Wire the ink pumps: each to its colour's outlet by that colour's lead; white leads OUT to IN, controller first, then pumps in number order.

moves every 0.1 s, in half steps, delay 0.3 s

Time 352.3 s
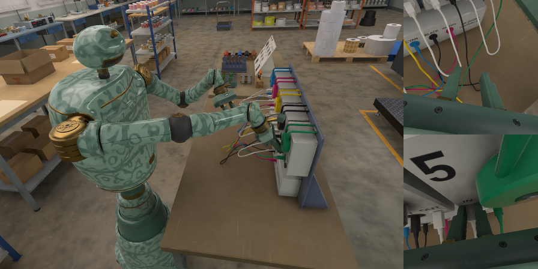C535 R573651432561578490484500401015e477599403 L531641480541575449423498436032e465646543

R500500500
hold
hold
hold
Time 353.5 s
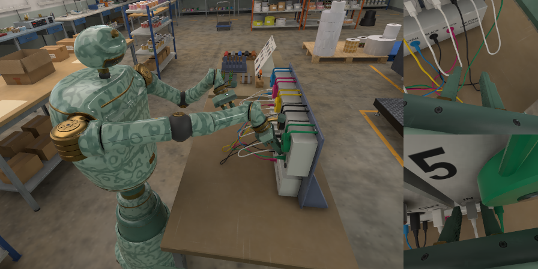C535 R573651433558581490484499401032e477599403 L531641480541575449423498436032e465646543

R426464512
R424472511e498452453
R444482510
R469490506
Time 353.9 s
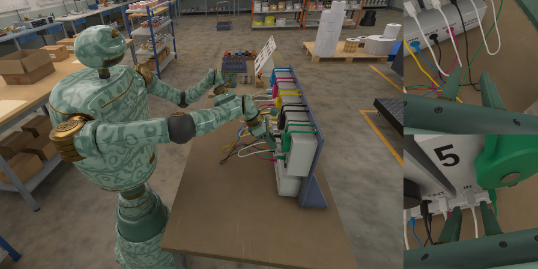C535 R564644434559580490484500401032e479591389 L531641480541575449423498436032e465646543

R486496502
hold
hold
hold
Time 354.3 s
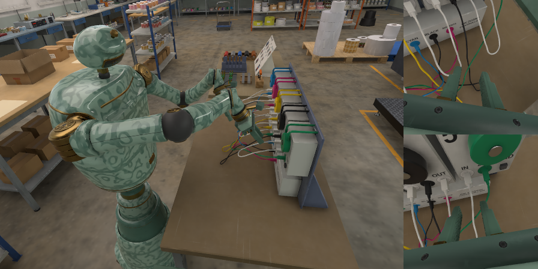C535 R552639436559580490484500401032e479584382 L531641480541575449423498436032e465646543

hold
hold
R500500502
hold
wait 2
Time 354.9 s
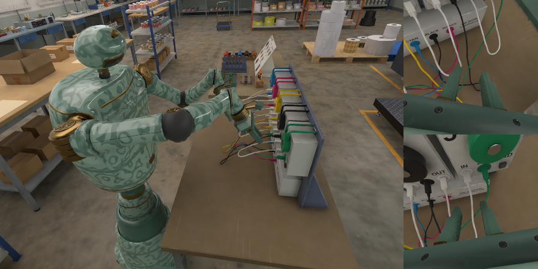C535 R552639436558581490483500401032e479583382 L531641480541575449423498436032e465646543

R498500502
R493506507502498502500
R486514514503494505500
R477524523507490509500e503524492
R467532534512486514500e504542486
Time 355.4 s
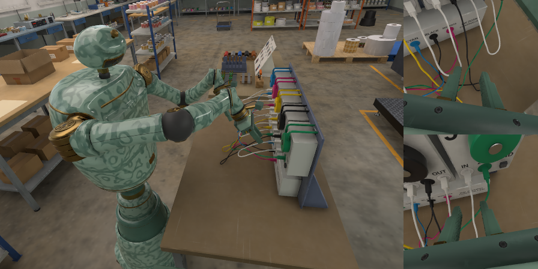C535 R552639436558581490484500401032e479584382 L531641480541575449423498436032e465646543

R458536541516484516500e503552482
R451536546520482517500e501560480
R444534551524480517500e497570477
R441530548528478516500e494576473
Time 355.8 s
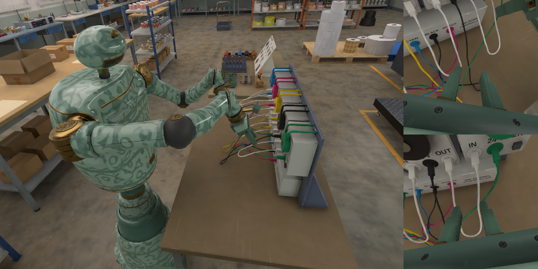C535 R546645442552585500491505401032e479588381 L531641480541575449423498436032e465646543

R441520544530478514500e486586470
R447512535535480513500e478596469
R453504520537482511500e468604467
R464496501537486507500e458606466
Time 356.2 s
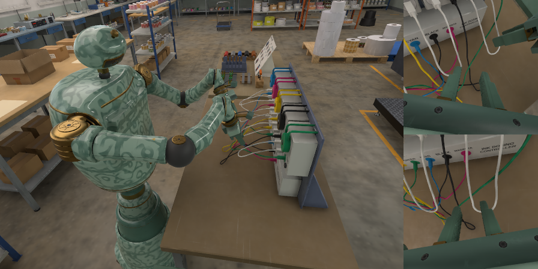C535 R535651452540589522504523403032e479602376 L531641480541575449423498436032e465646543

R473494480536492501500e446606464
R482494455535498497500e435606463
R490498428533504495500e420606463
R496506400528510490500e408602463
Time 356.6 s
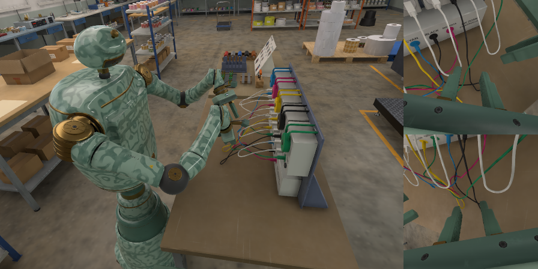C535 R526651454531582549513548413032e473623369 L531641480541575449423498436032e465646543

R495516378520516487500e398592465
R490528357512522486500e388582466
R480536340502524486500e383570467
R468542328494528487500e377558469
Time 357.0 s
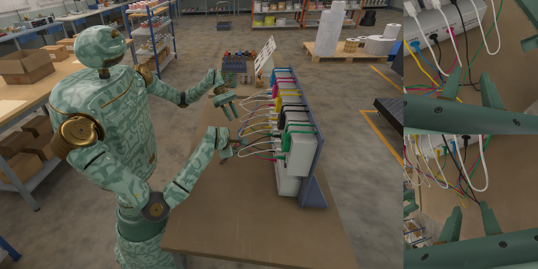C535 R525651437538567564513565425032e457644361 L531641480541575449423498436032e465646543

R454544322486528488500e375544470
R440544322477528489500e375530470
R427538326471526492500e377518473
R418530337465522493500e384506476
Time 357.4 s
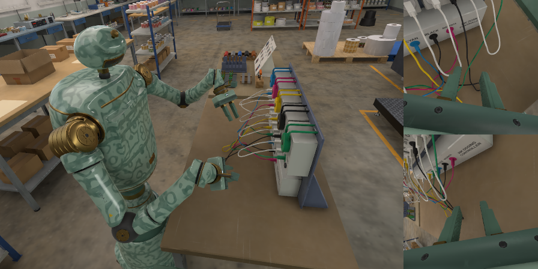C535 R520659403555562556505564424032e433659354 L531641480541575449423498436032e465646543

R414520349462518497500e392494477
R414510365462516501500e402486478
R416500379461514503500e414482482
R422494396461510503500e422480483
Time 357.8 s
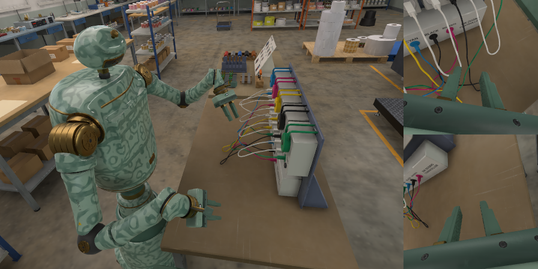C535 R505666367567567531494546411032e407664348 L531641480541575449423498436032e465646543

R431488416465506503500e433478485
R439484429469504504500
R451484445473504504500
R461486458479504505500
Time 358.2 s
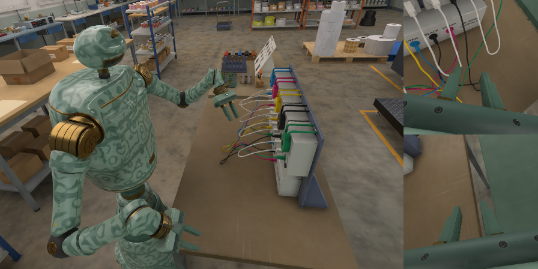C535 R488666343568573506486520403032e388660344 L531641480541575449423498436032e465646543

R474490472485502504500
R484494486492500501500
hold
hold
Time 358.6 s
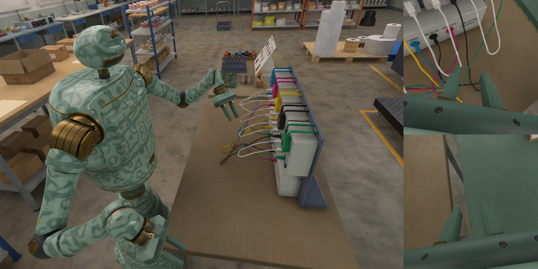C535 R478663332566574491483503401032e378656341 L531641480541575449423498436032e465646543

hold
R500500500
hold
L495502505500498500500
L492506515500494500500
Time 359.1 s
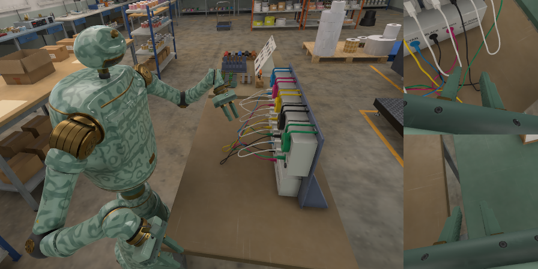C535 R476662330566574489483500401032e376655341 L531641480541575449423498436032e465646543

R500498500 L483516538500484500500
L473526561500474498500e437518534
R500498500498500502500 L465536578500466498500e416524535
L461540587500462500500e402526533
R500500500 L461542591502460500500e398526524
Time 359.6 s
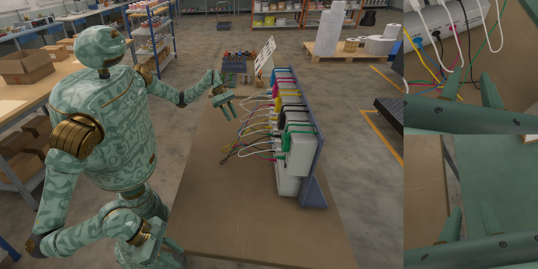C535 R477662330566574489483500401032e376655341 L530642484544575451427498432032e462647546

L459542593502460500500e395526512
L457542593502460500500e395528499
L457542591502462498500e397526488
L460540585502464498500e406524477
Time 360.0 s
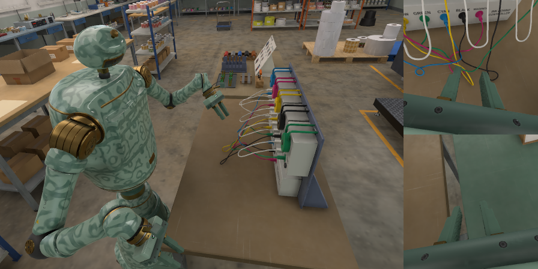C535 R477662330566575489483499401032e377654341 L522650501556575464447499415032e442652552

L465536578502466500500e419518472
L474526555502476500500e447512476
L485516532502486500500
L494508513500492500500
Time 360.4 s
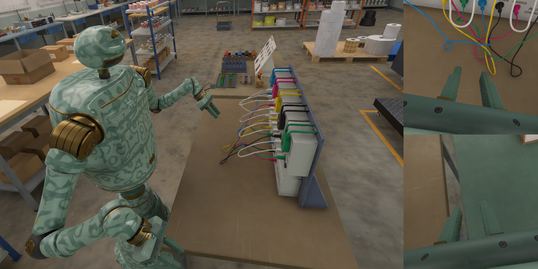C535 R477662330566575489483499401032e377655340 L513658519564574480471500404032e421657550

hold
hold
hold
hold
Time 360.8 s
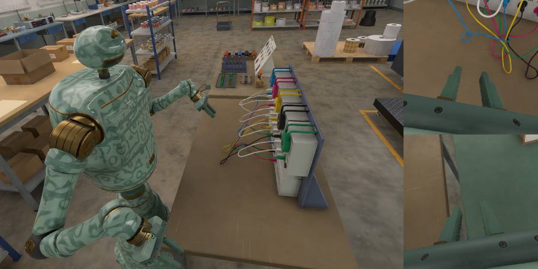C535 R477662330566575489483499401032e377655341 L510662527566574489483500401032e413659547

hold
hold
hold
hold
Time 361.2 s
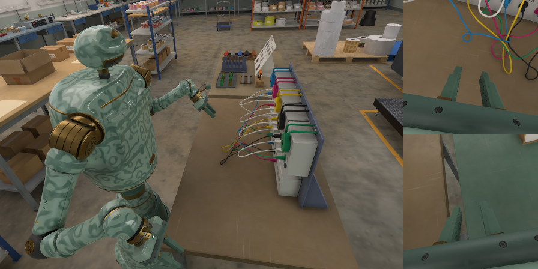C535 R477662330566575489483499401032e377655340 L510662527566574489484500401032e413659546

hold
hold
hold
hold
